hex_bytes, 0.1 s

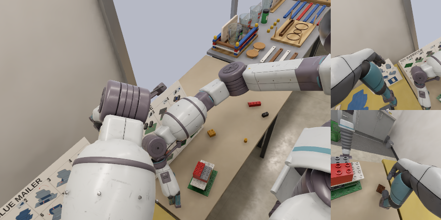R -90 1006 424, 1 100 0, 26 0 -97, 24, tips 24 28 133, 25 89 134, 8 54 92. L -195 547 408, -1 100 0, 77 0 -64, 119, tips 22 14 152, 30 -130 154, 6 -130 154. Base. Camera 1052, -9 74 67, 99 12 0

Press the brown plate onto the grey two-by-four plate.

7FE7FE831800800800C808017EF7FE800800800800800800800800800800800800000800800800800800800800800800800800800
